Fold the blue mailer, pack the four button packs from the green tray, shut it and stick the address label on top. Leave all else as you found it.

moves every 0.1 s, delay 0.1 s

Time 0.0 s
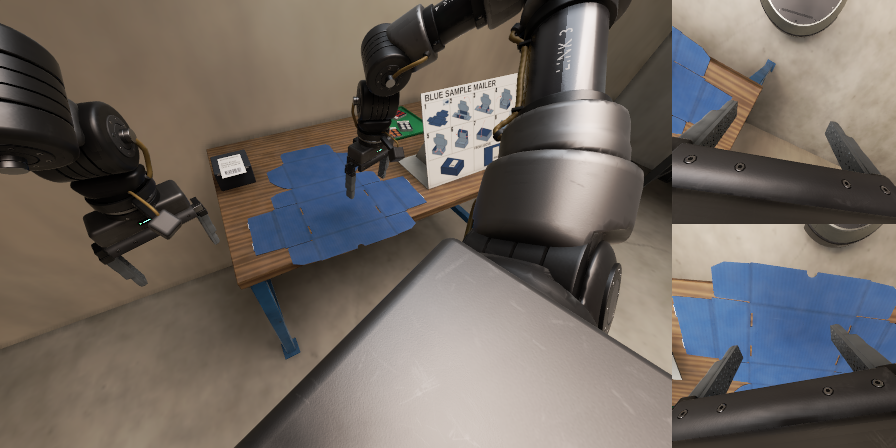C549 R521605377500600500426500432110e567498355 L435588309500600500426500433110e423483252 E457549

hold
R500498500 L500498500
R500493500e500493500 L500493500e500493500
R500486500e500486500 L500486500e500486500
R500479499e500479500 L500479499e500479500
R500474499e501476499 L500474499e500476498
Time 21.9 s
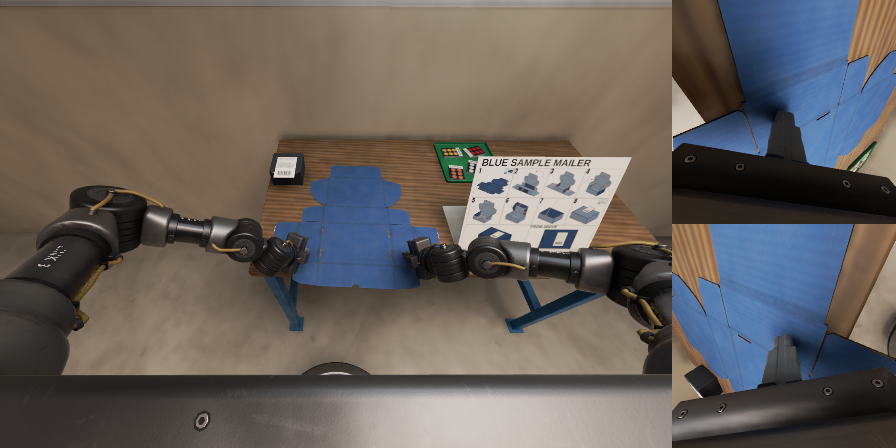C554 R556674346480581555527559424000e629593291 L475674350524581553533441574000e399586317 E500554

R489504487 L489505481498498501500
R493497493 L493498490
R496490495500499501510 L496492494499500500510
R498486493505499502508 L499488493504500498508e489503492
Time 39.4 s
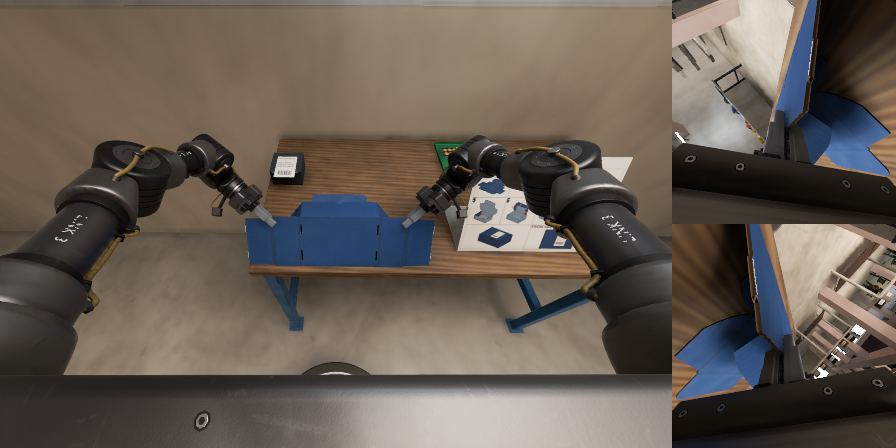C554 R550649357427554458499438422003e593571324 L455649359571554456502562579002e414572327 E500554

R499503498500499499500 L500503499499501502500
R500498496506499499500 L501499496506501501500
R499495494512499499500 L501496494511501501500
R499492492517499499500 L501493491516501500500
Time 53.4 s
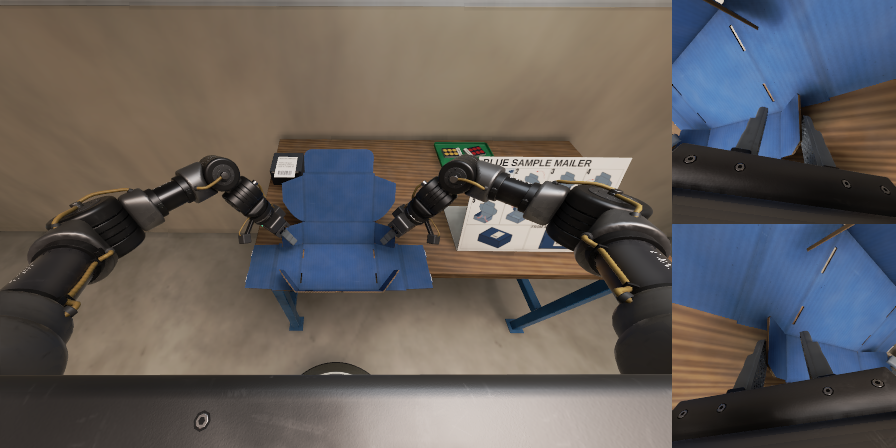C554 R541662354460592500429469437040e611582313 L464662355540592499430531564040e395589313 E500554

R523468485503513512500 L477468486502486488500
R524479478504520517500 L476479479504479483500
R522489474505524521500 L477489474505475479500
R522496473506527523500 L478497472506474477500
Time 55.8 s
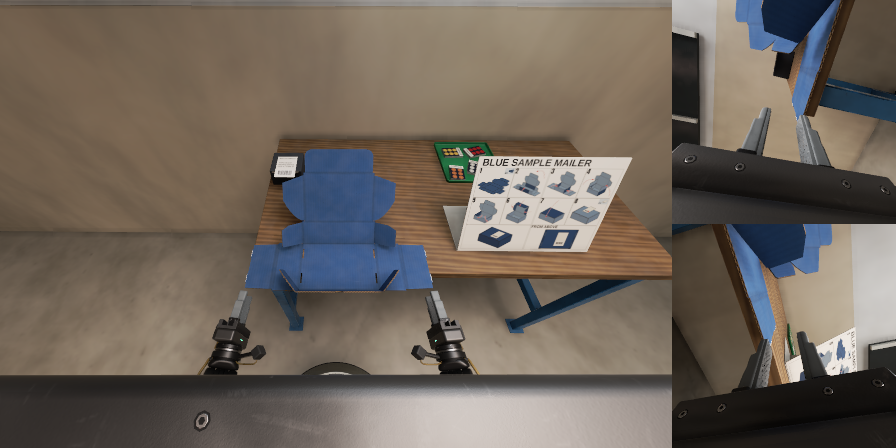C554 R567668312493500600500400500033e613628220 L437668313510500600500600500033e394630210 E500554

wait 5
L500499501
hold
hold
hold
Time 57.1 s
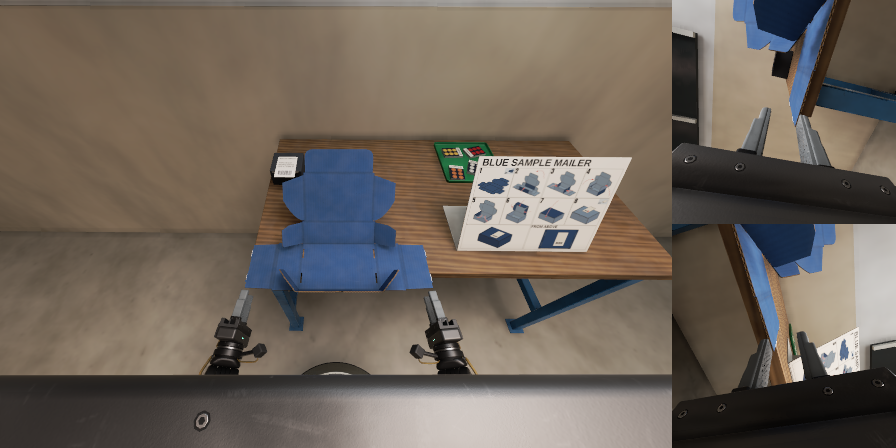C554 R567671314492500600500400500033e611630221 L437671315510500600500600500033e396631212 E500554

R498509524e490507517 L502509524
R498504523 L502504522
R498500520 L502501520
R498500518 L502500518
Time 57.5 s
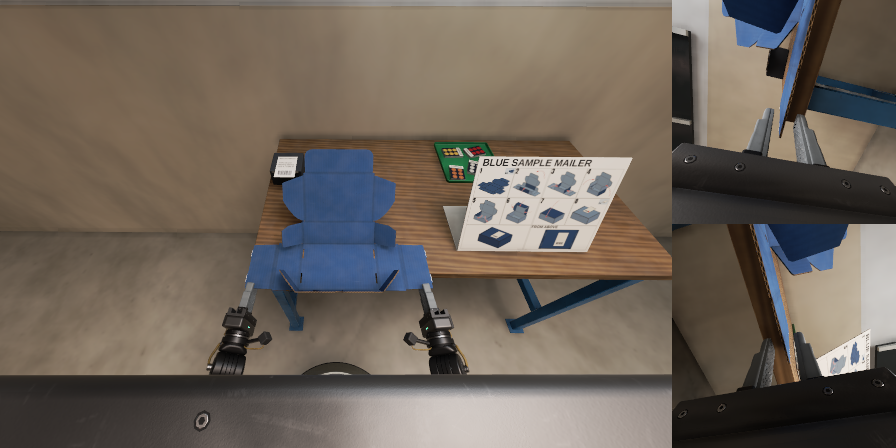C554 R566676323493500600500400500026e606634228 L438676325510500600500600500026e401635220 E500554

R500500511 L500500511
R500500505500499499497 L500500504500500500497
hold
R500499499500500500500
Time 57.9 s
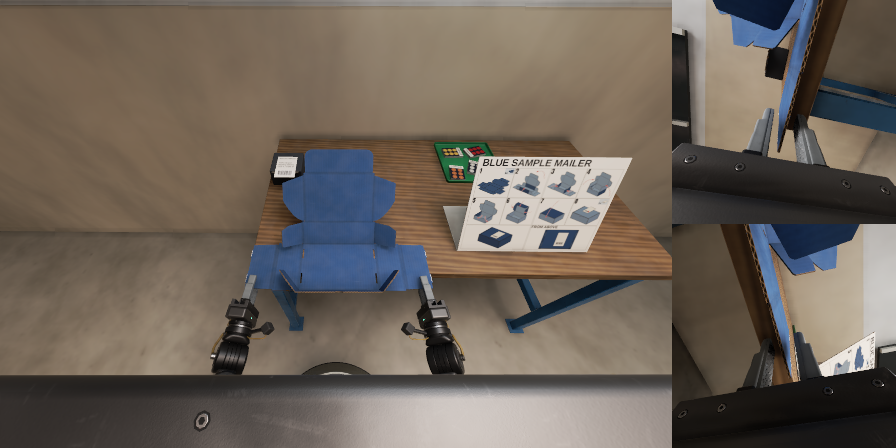C554 R566676327493500600500400500026e606634230 L439676328510500600500600500026e401636222 E500554

R500499499500500500477 L500500500500500500477
hold
R500500500500500500500
L500500500
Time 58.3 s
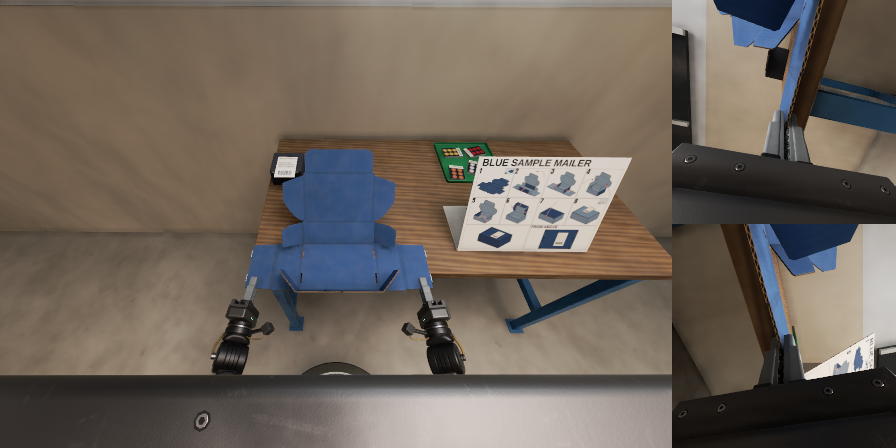C554 R566676327493500600499400500002e606634230 L439676328510499600500600501002e401636222 E500554

hold
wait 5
R499493500500500494500 L501493500500500506500
R499486500500500487500 L501486500500500513500e487495503
R497478500500500480500 L503478500500500520500
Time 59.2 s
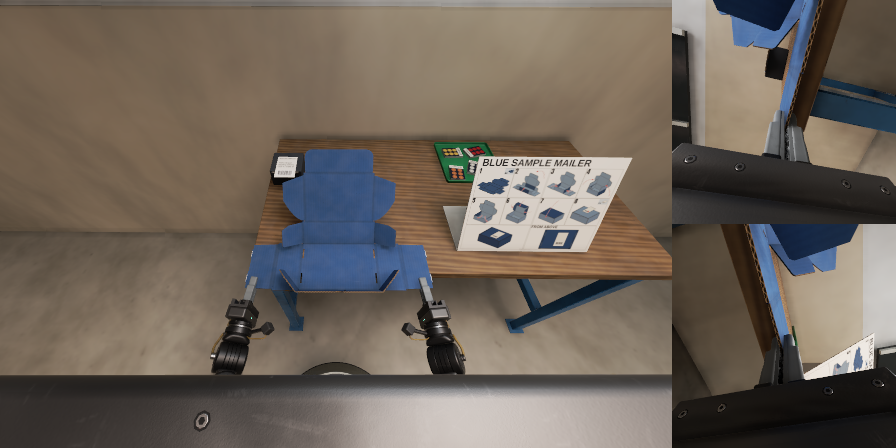C554 R566674327493501600494400500002e608633230 L439674328510501600495600500002e399635222 E500554

R495475500500500477500 L505475500501500523500
R492472500500500474500 L508472500501501526500
R490472500500500474500e509496507 L510472500501501526500
R487472500500500474500e505498508 L514472500501501526500
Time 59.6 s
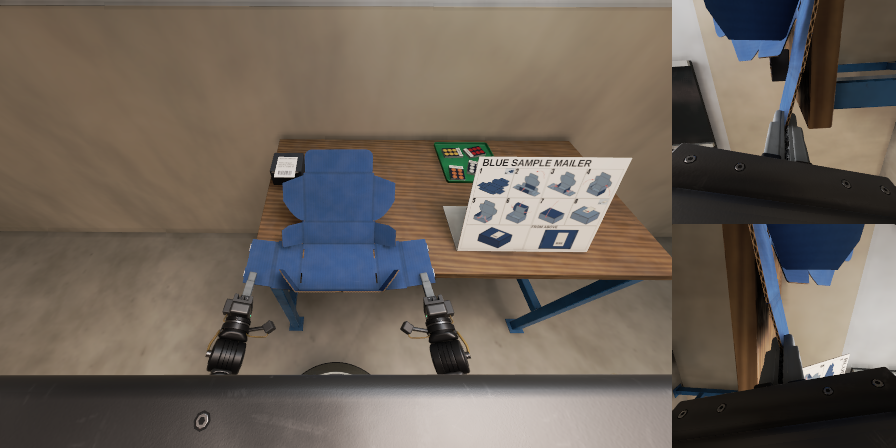C554 R564665327494504600463407501002e613630232 L440665328509504600463593500002e393633223 E500554

R484473501500500474500 L516473500501501526500
R481474501501500474500 L519474500501501527500
R479475501501500474500 L521475500501501527500
R477477500500500474500 L524477500501501526500
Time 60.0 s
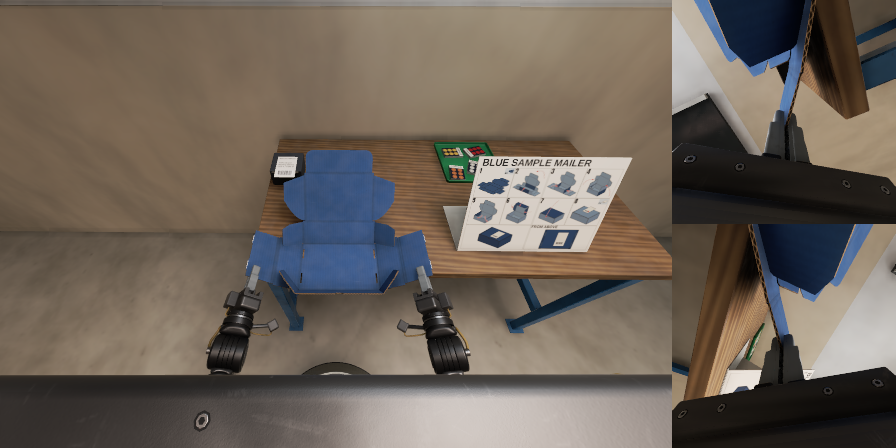C554 R558654327495506600433426501002e612631234 L446655328507506600433574500002e395633224 E500554

R476480500500500474500 L525479500501501525500e517508506
R474483501500500474500e474513497 L526482499501500526500e521510506
R472484501500500474500e469514494 L528484500501500526500e526511505
R471487501500500474500 L529487500500501526500
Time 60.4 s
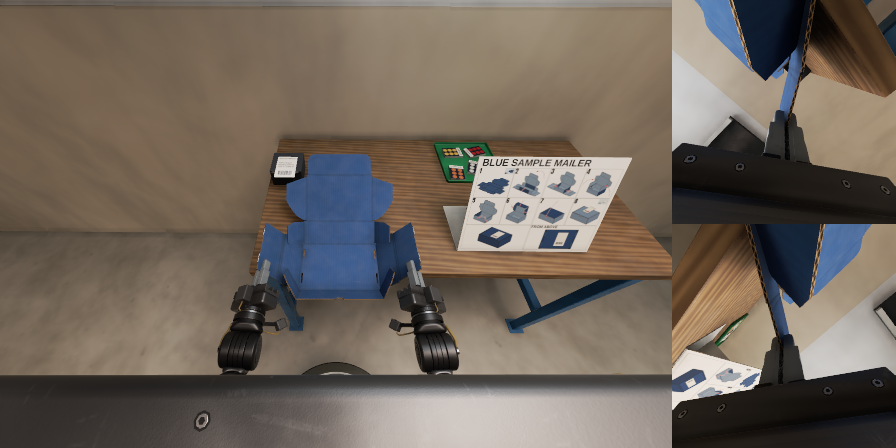C554 R550648327497507600413450501002e606634234 L454648328505508600413550500002e400636225 E500554

R471489500500500474500e463514494 L530489500500501526500
R471492501500500475500e461513490 L531492500500501526500
R472494501500501476500e462511492 L530495500500501524500
R477497500500501481500 L525498500500501519500
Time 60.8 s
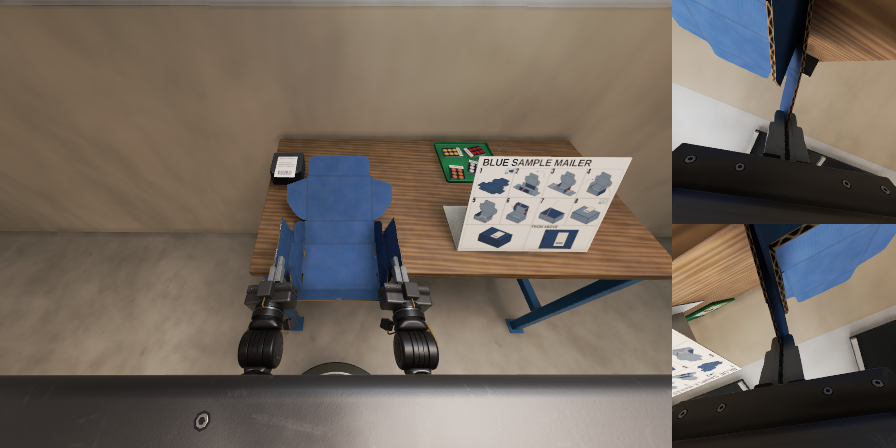C554 R538643327500508600401488501002e590640230 L466643328502509600401512501002e415641226 E500554

R482498498500500486500 L519500498500501514500
R490498488499500492500 L511499487500501508500
R495497475e493499473 L505498473
R498497461e496495457 L501498460
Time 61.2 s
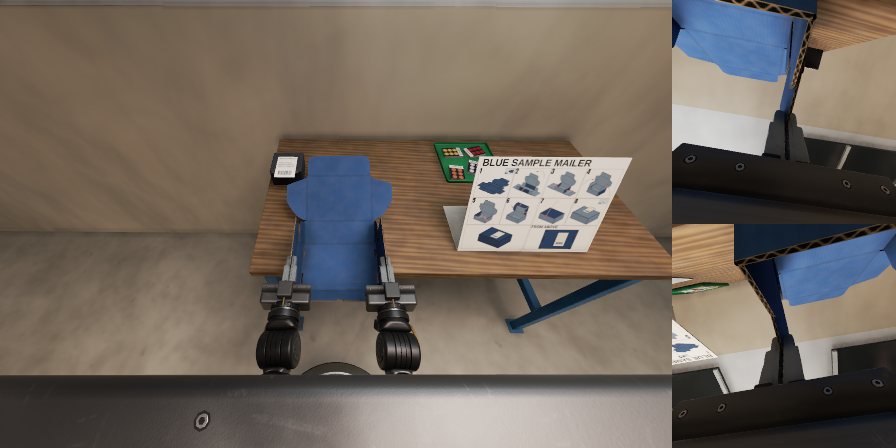C554 R532642325502508600400505501002e584641229 L472642327500509600400495501002e420642225 E500554

R499498453500501501500 L500498453
R500499451 L500499450
R500501453 L500501452
R500508459 L501508459e490488471
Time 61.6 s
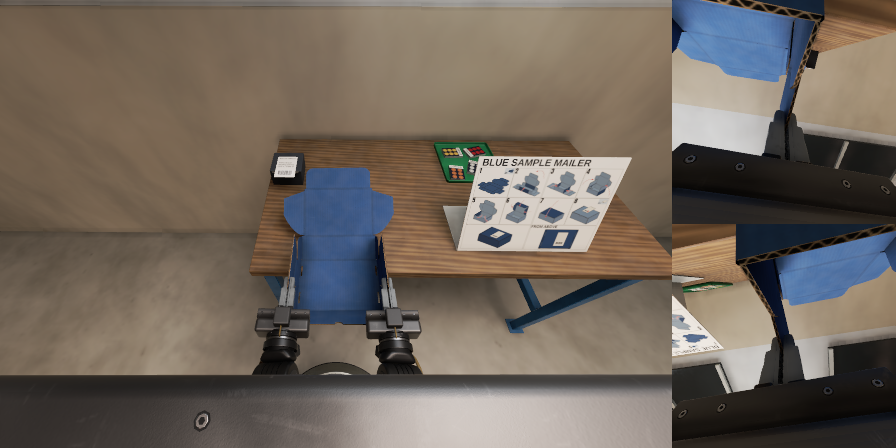C554 R531641307502508600400506501002e584637209 L472642308500509600400494501002e418637209 E500554

R500515467e499488467 L501516467e491491480
R499525482e496493479 L501525482e495496493
R500530497 L500530497
R500527509 L501527508
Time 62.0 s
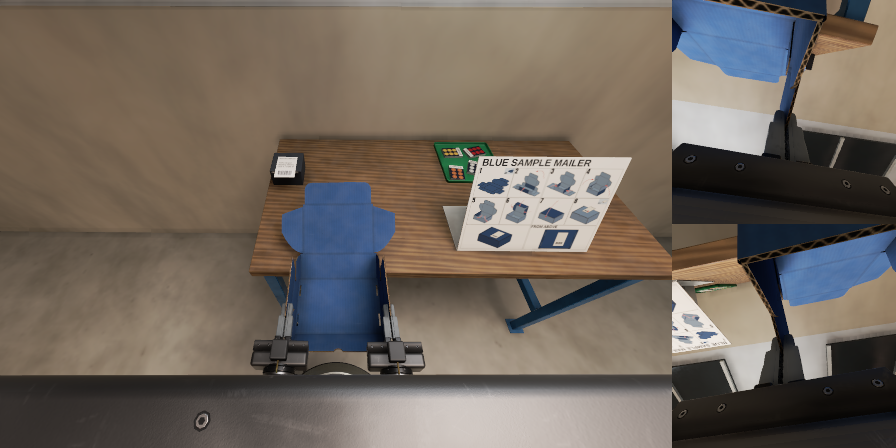C554 R531646297502507600400506501002e584634201 L472646298500508600400495501002e416635204 E500554

R500518514 L501518514
R500509513 L501510513
R500505511 L501505510
R500502507 L501502506
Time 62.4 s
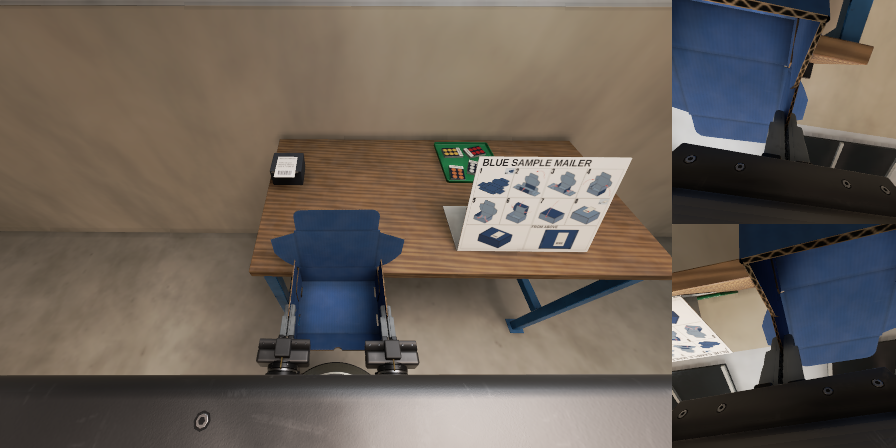C554 R531654300502508600400506502002e583636204 L472655301501509600400495501002e417637207 E500554

hold
hold
hold
R497501502500500494500 L504500500501500506500
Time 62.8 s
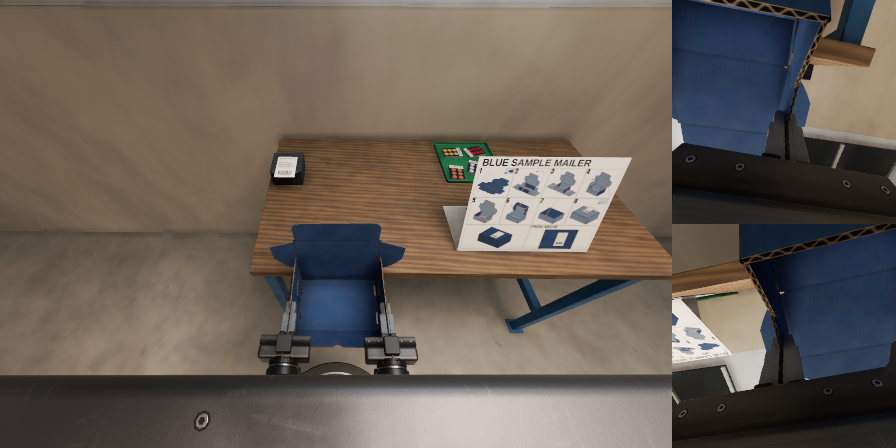C554 R531655301502508600400506502002e583636205 L472655303501509600400494501002e417637208 E500554

R494501502500500487500 L507500500501500513500
R490502502500500480500 L510501500501501520500
R488503502500500476500 L512502500501501524500
R487504502500500474500 L513504500501500527500
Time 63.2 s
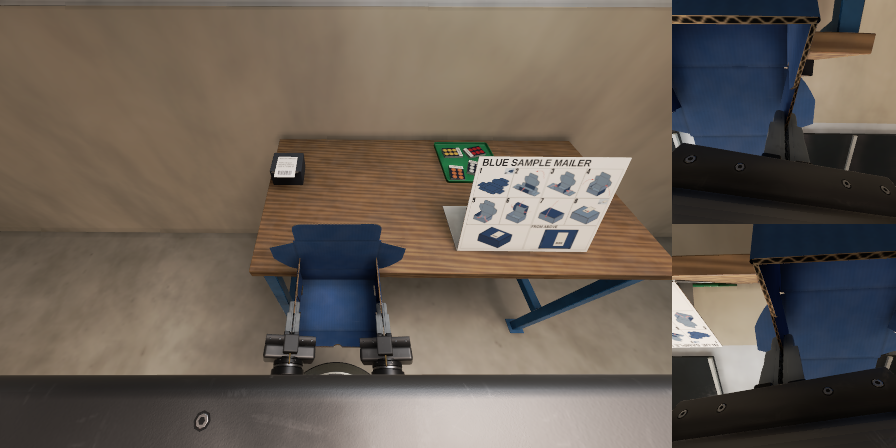C554 R529655301504508600403525502002e580637205 L474656303499509600403475502002e420637208 E500554

R487505502500500473500 L513505500501500527500
R487506502500500473500 L513506500501501527500e519501496
R487507502500500473500e480502500 L512507500501501527500
R488508502500500473500e480501499 L511508500501501527500
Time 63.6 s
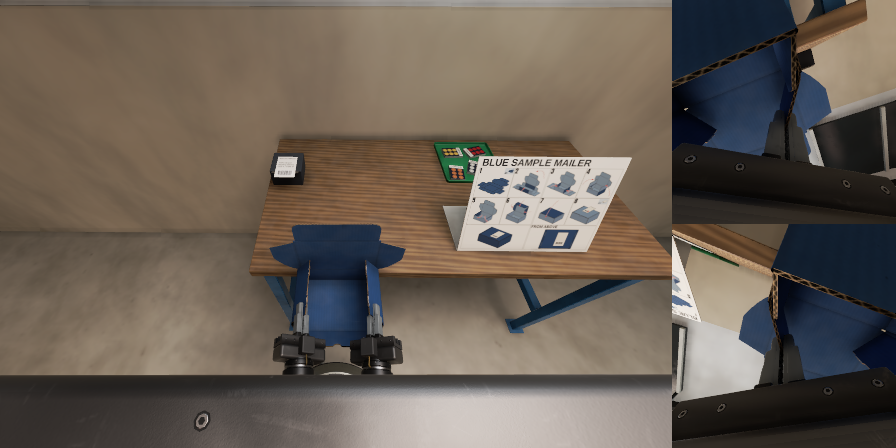C554 R524658301506507600419558501002e574638206 L479658302496507600419442501002e427638208 E500554

R489509502500500473500 L511509500501500527500
R490510502500500474500 L510509500500500527500e517500499
R492509502500500476500e485501503 L509510500500501525500e515499496
R493508502500500480500e485499498 L507509500500501521500
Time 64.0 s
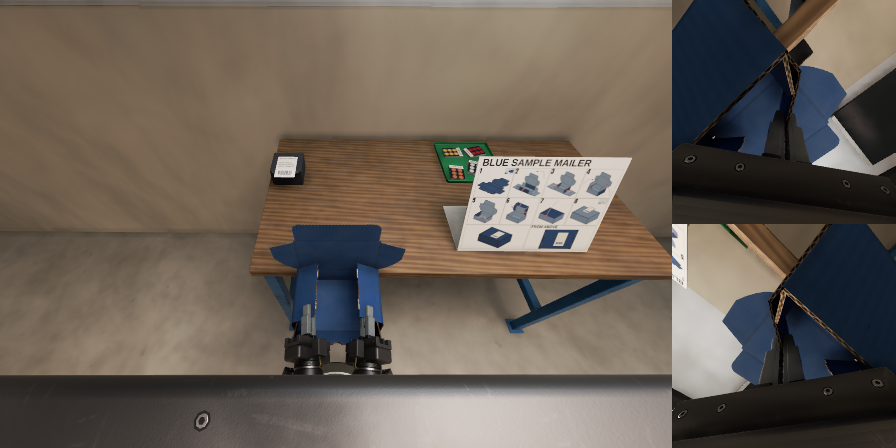C554 R520662301508504600448585501002e566638207 L483662302494505600448415501002e435639208 E500554

R495506502500500484500e487499498 L505507500500501516500
R496504502500500490500 L503503500500500509500
hold
R498500502
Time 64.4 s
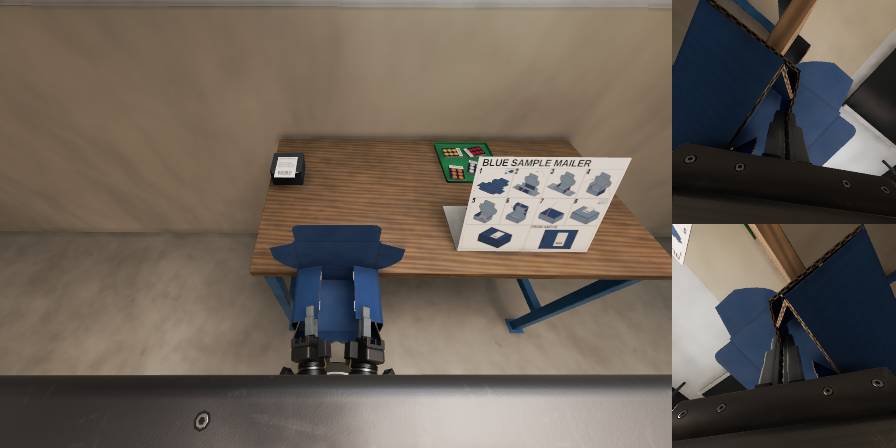C554 R519664301509503600461592501002e564638206 L484664302493504600460408501002e437639208 E500554

hold
hold
R498489498 L502489496
R498476494 L501477492
R499461493 L502462491
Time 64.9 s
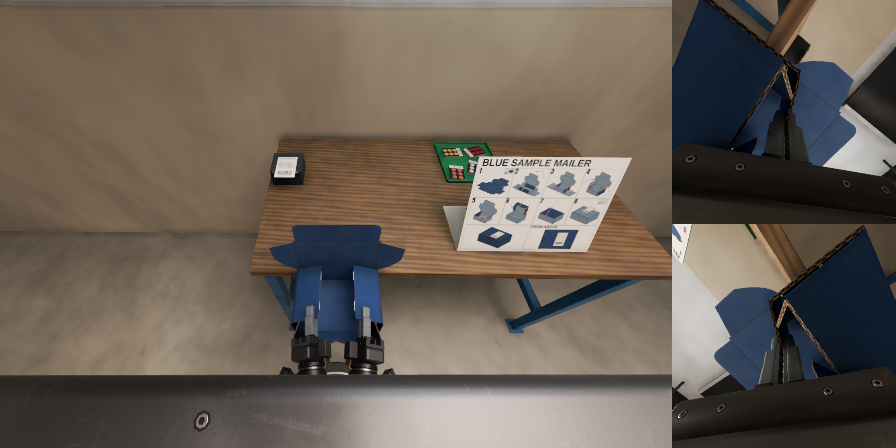C554 R519661301509504600461592500002e565638204 L484661302493504600461408501002e436638207 E500554

R499456499 L502456497
R499467518 L502467517
R499483538 L502484537
R499494552 L502495551
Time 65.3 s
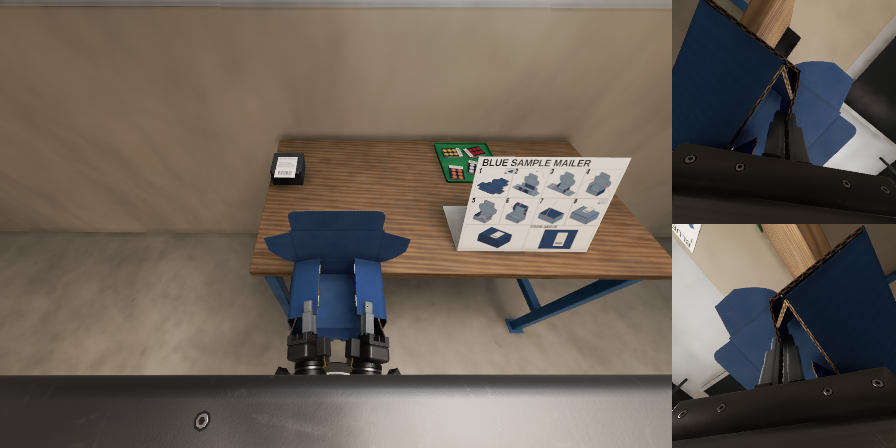C554 R519648304509503600461592500002e566639208 L484648305493504600461408501002e435639210 E500554

R499498555e490512542 L502499554e506511541
R499499553e490510543 L502500552
R499499552e490508543 L502500550
R499500551e490505540 L503500549
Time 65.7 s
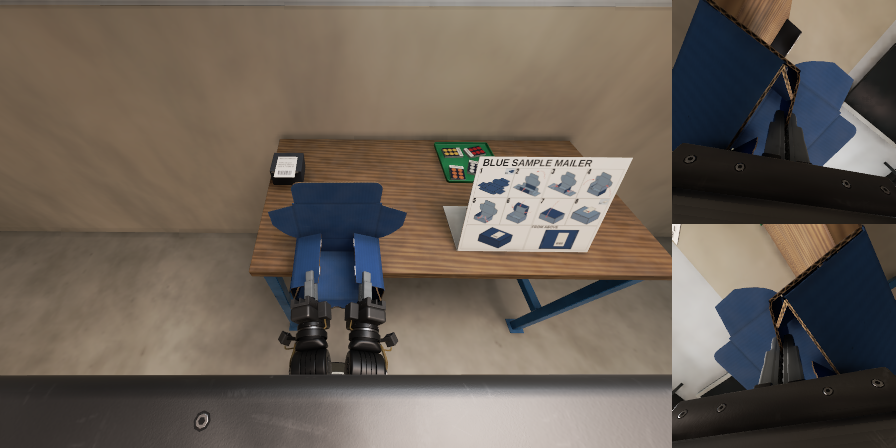C554 R520647321509503600461592501002e564642218 L484647322493504600460408501002e437642221 E500554

R499501549e490504538 L503501547
R500504539500501500500e491502531 L503504538
R499506528 L502507527
R499507518 L502508516
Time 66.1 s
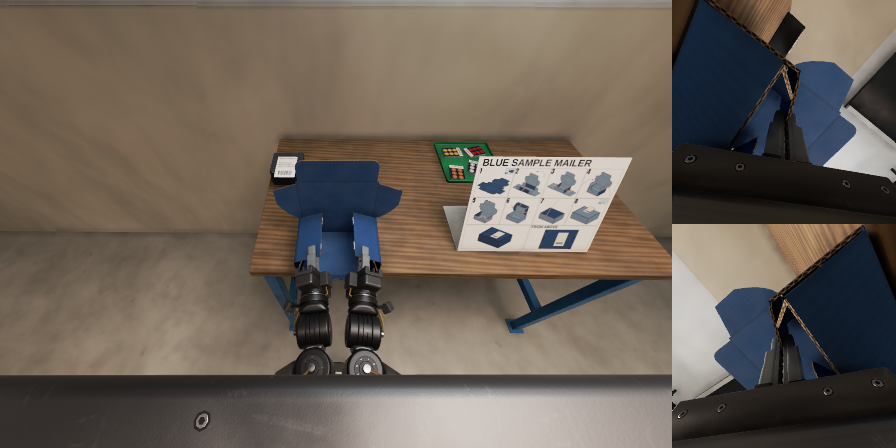C554 R520648339509503600461592501002e562643232 L484648340493504600461408501002e440643235 E500554

R498506512 L501507510
R499504507 L502504505
L502502502
L502502500500501500500
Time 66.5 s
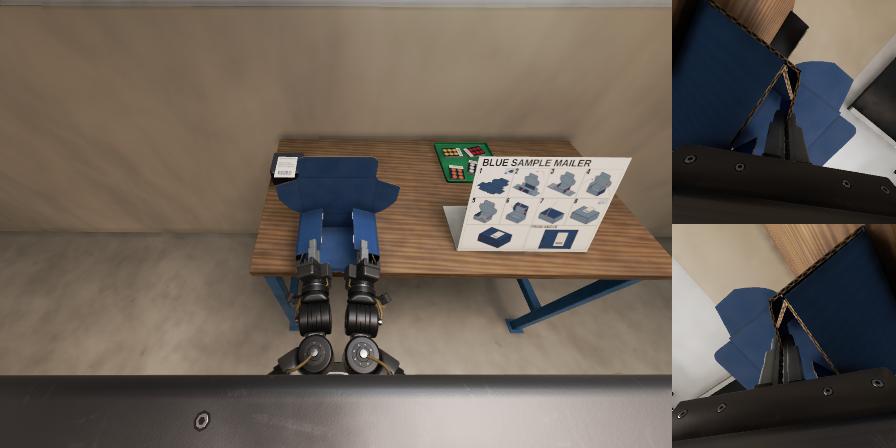C554 R520651345509503600461592501002e561643237 L484651346493503600461408500002e441643240 E500554

hold
hold
R498500501500501500516
hold
hold
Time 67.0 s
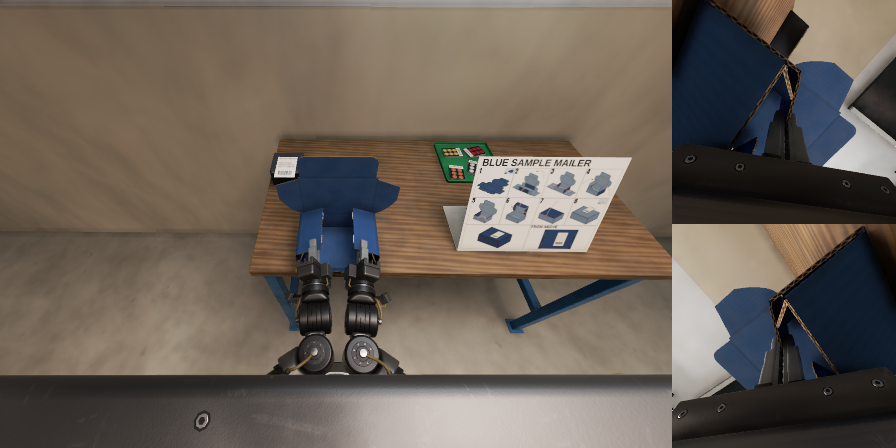C554 R520651345509503600461592501003e561643237 L484651346493503600461408500002e441643240 E500554

R500500501
hold
hold
R500500505
R500500513
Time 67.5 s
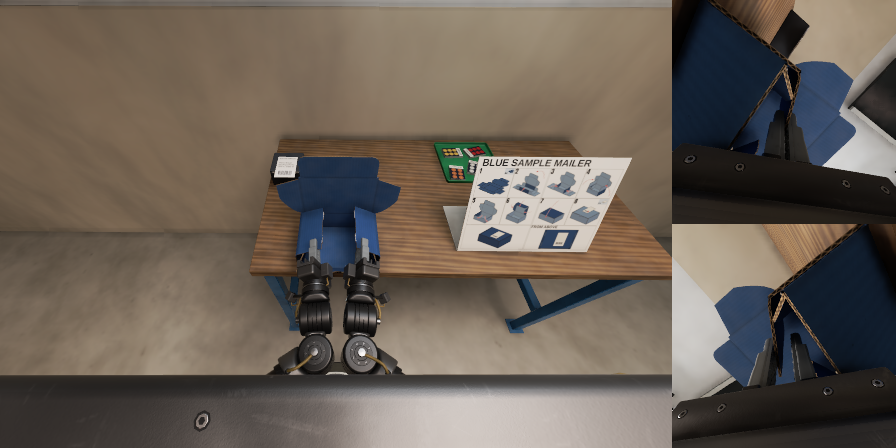C554 R520651345510503599461592501018e560643238 L485651346493503600461408501002e441643240 E500554

R500500520
R501501524
R501501523
R501500519
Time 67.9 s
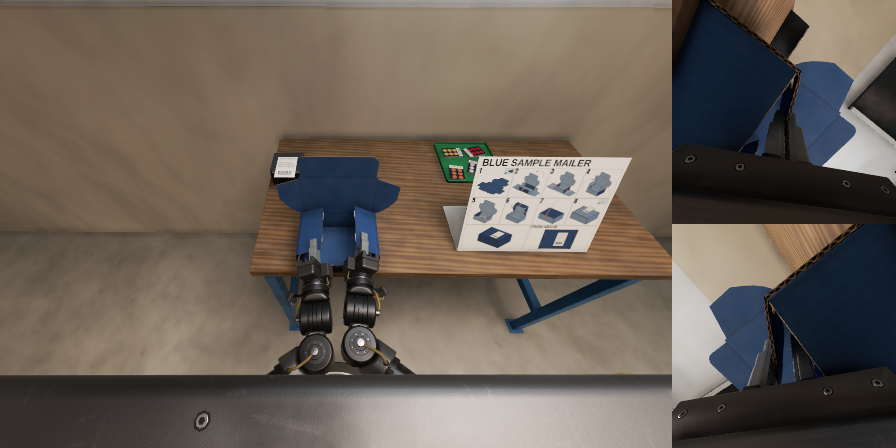C554 R520651352509503600461592501018e559643243 L485651346493503600461408500002e441643240 E500554

R500500512500500499482
R500500506
hold
hold
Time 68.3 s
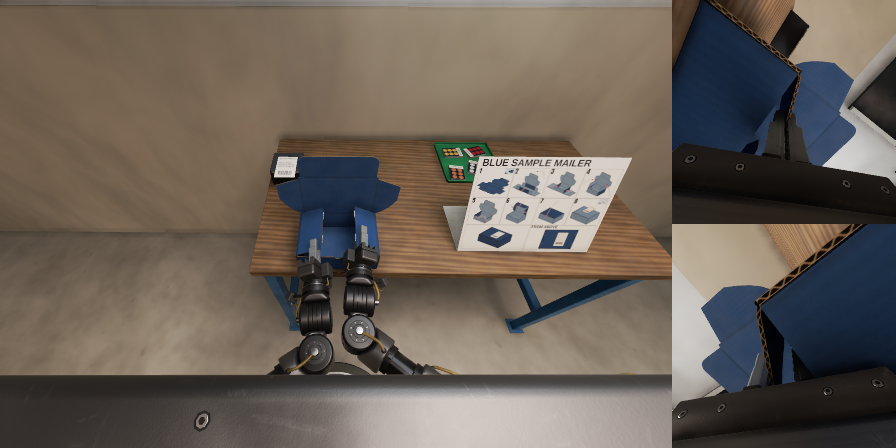C554 R520651356509503600461592501007e558643246 L485651346493503600461408500002e441643240 E500554

R501500501
hold
L500500499
L499497499
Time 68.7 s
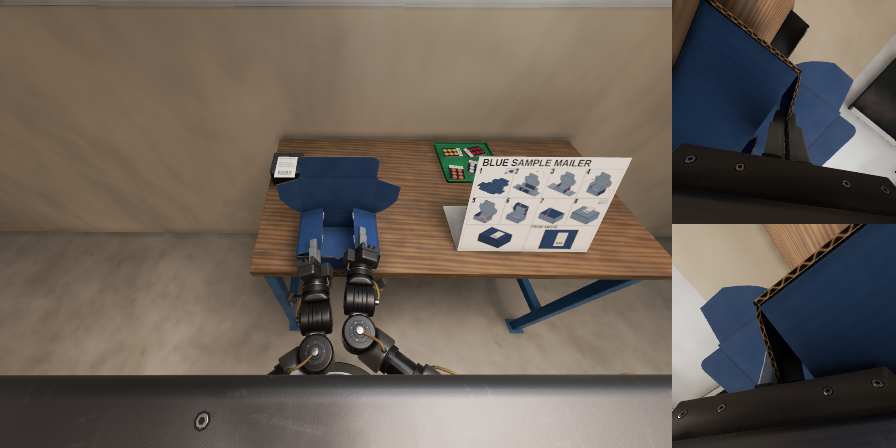C554 R520651356509504600461592500002e558643246 L485651346493504600461408501002e441643240 E500554

L498496499500501500518
hold
L499499499
hold
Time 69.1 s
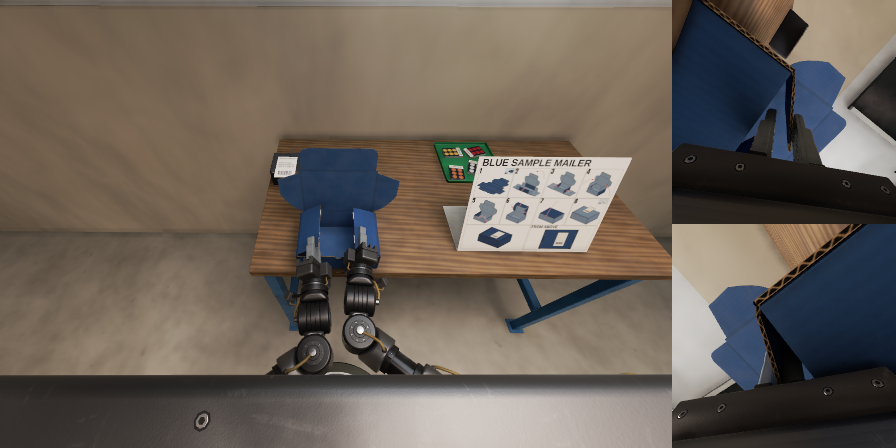C554 R520651356509503600461592500002e558643246 L484649346494504600461408501020e440643240 E500554

L502499495503505497500
L505498485508515490500
L508496473511527484500
L510495462512538480500
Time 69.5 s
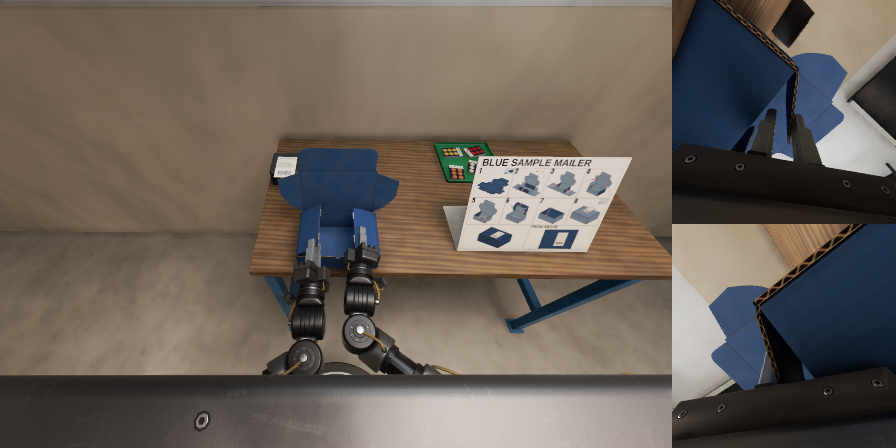C554 R520651356509504600461592500002e558643246 L485649342506497600454411500020e434643238 E500554

L509493459510541481506
L506491465506538485500
L503486478503538490517
L501484491500543493500e432466551
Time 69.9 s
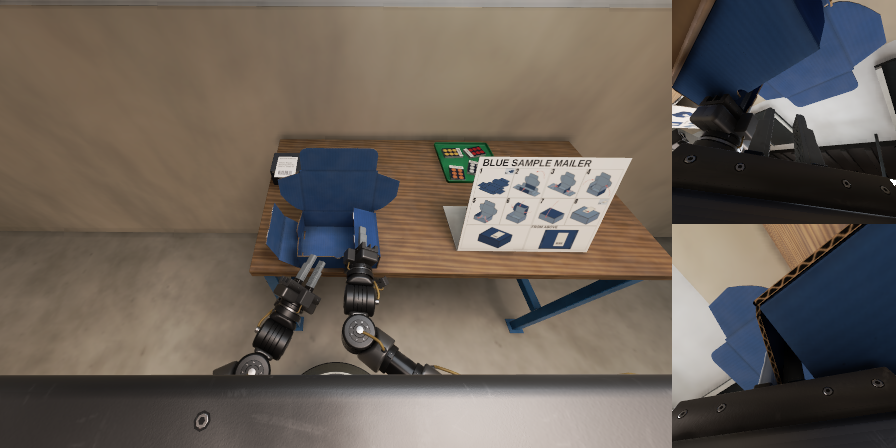C554 R520651356509503599461592501002e558643246 L489645327555480581439424522037e400636241 E500554

L498484500495547498510e433455566
L495486503490546504500e443448570
L493487503487542511510
L492488502485538518500
